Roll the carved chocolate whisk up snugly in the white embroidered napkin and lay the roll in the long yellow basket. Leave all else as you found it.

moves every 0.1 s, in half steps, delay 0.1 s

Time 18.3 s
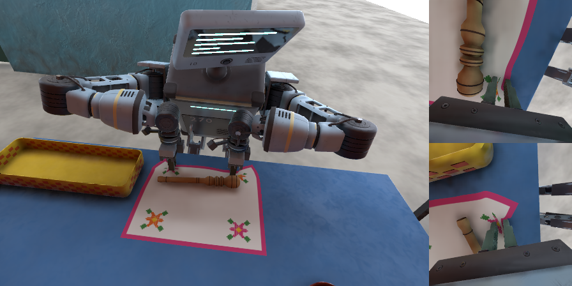C541 R473654391500600500510500600013e397587396 L528654386500600500509500600014e604593370

R499516497501500498495 L501516498500500500493
hold
hold
hold
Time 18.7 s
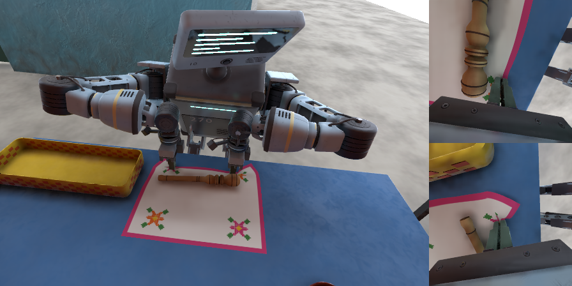C541 R473654391500600500510500600002e397588396 L528654386500600500509500600004e604593370

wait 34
R498504499 L501504498
R498482499 L501482498
R500470500500500500500 L501472498500500500495
L502480501
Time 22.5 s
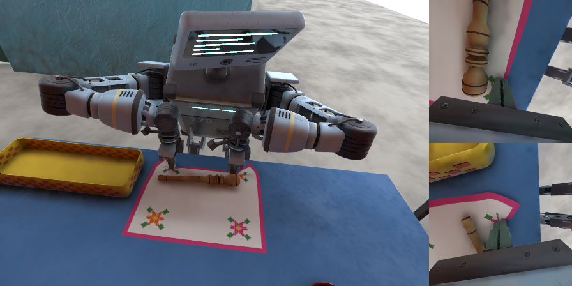C541 R473652390500600501510499600002e396587397 L528653386500600501509499600002e604593370

R499496502
hold
hold
R500500500
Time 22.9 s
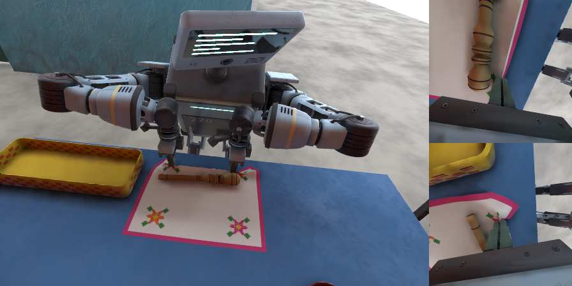C541 R472650391500600500510500600002e396586397 L529650386500600500509500600002e604591371

hold
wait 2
R503500515504500500500 L503500515504500500500
R507500533509500500500 L509500534507500499500
R512502552510500499500e509492496 L512502552510500499500
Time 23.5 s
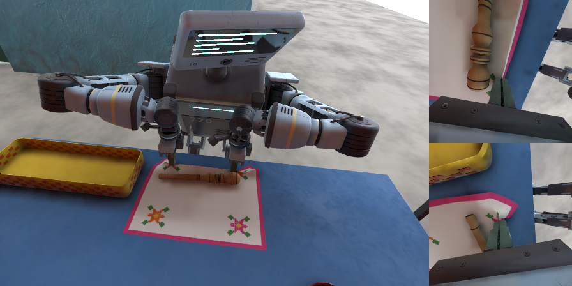C541 R473649394500600503510497599002e397586397 L529650389500600503509497600002e604592371

R514502562510500499500 L514502562513500498500
R511500556509500500500 L512502554510500499500e497494501
R507500538507500499500 L509500537507500499500
R504500518 L506500519
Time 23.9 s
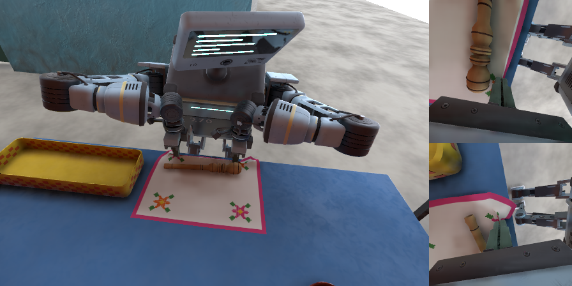C541 R476650405501600509510491599002e399584396 L531650400501600509509491599002e604591371

hold
hold
hold
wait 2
R498486483502494501500 L500478491500494500500
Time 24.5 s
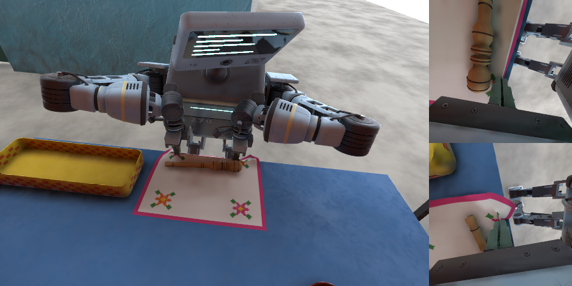C541 R476650406501599510510490599002e399584396 L532650401501599510509490599002e604591371

R497474464503488499500 L499458481503488499500
R498472453512490500500 L498454467512492500500
R499476447522496498500 L496458452522498498500
R499486440528500499500e509516487 L496472436529500497500
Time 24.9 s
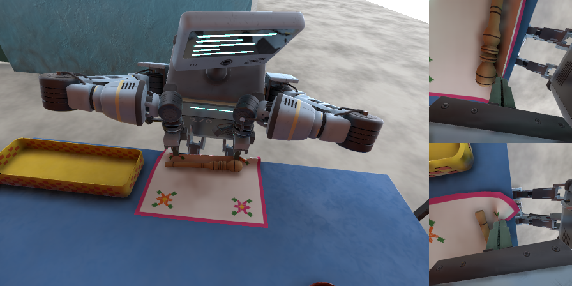C541 R475645400501599514504486599002e398585396 L532643397501599514504486599002e607589372

R498498437530500500500e518518480 L495486426530500498500
R497510439530500500500 L495502425530500498500
R498520442528500499500 L495516425526500498500
R497528451522500498500 L496530436521500500500
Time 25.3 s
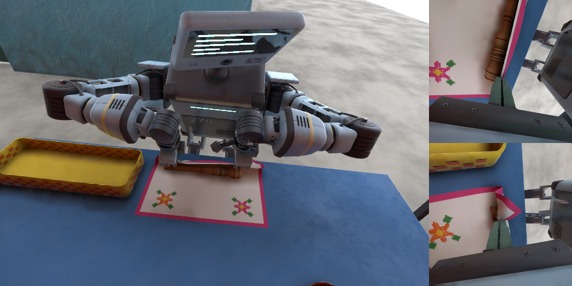C541 R475644386501593536504464593002e402590392 L531640382502593537504463593002e606594371

R498532462514500499500 L497536451514500499500
R499520481 L498524474e491512495
R500506496502500501500 L499508493500500500500e500498500
hold
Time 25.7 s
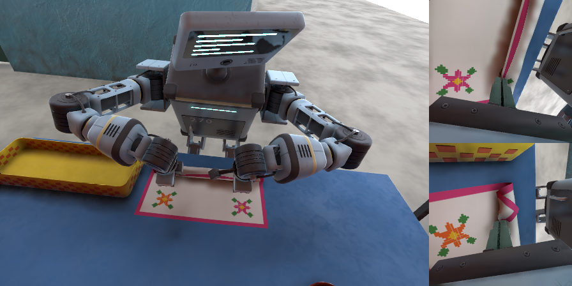C541 R475650378502588547503453588002e406596388 L531646371502588548503452588002e603601369

hold
hold
hold
R500500500
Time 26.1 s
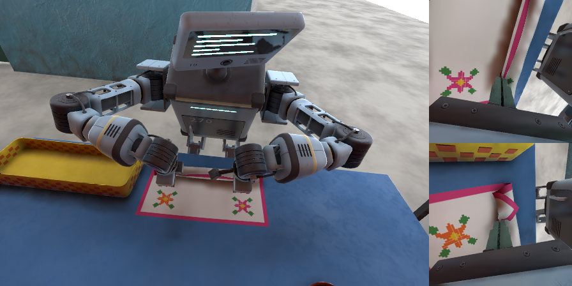C541 R475650378502588547503453588002e406596388 L531646371502588547504453588002e603600369

hold
hold
hold
hold
R500500500500500500512 L500500500500500500520
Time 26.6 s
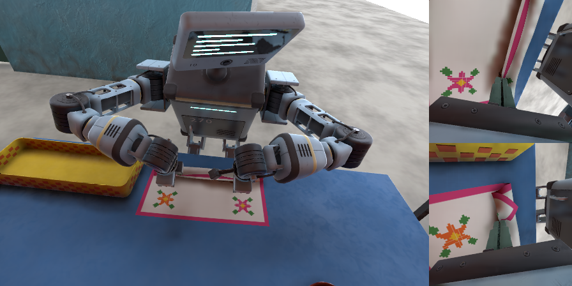C541 R475650378502588547503453588002e406596388 L531646371502588547503453588002e603600369

hold
hold
hold
R498496499497502501500 L499496502497500501500
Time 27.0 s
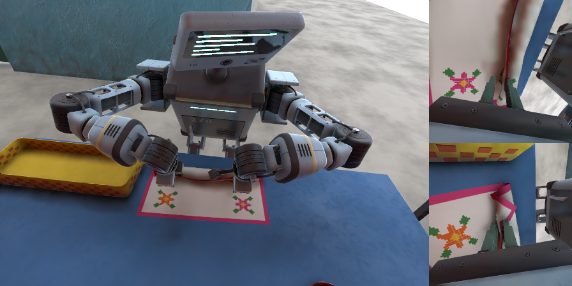C541 R475650378502588547503453588014e406596388 L531646371502588547503453588022e603600369

R488476493486508501500 L490472501486508501500
R480460491474512502500 L485452506474514502500
R485472519470510502500e466462534 L492462532471510503500
R500498550474504502500e470472529 L503488554473504504500
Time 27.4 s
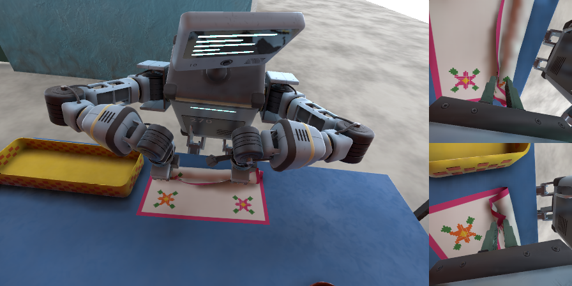C541 R472644377504594535509465593014e402592391 L529639372504594535510465593022e601596369

R507516549478500502500 L507520549476500503500
R504524530486500501500 L505538528480500503500
R500520504493502501500 L499532497488502500500
R497512485 L495514472e495502497
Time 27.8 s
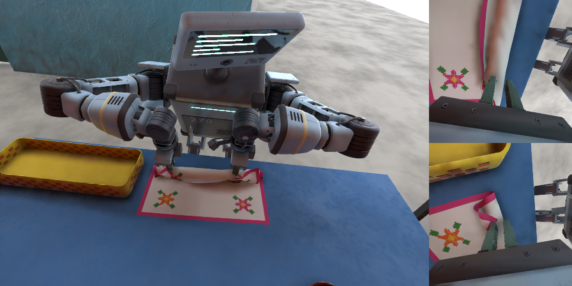C541 R473647386503598520511480597014e397589396 L529643380502599517511483598021e605593371

R497512476502504501500 L495518459502502501500e495506497
R496510475502504501500 L495516459502504501500
R499498490 L498496487
R501482507 L502472517
